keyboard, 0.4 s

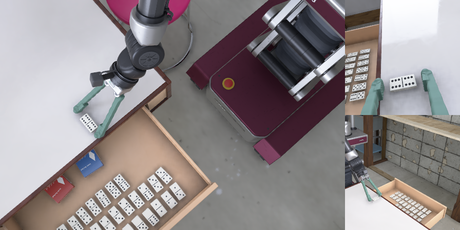R -212 918 157, -58 64 -50, -66 0 75, 68. Camera 1674, 0 98 18, 100 0 0

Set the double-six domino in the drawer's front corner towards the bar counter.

> x40
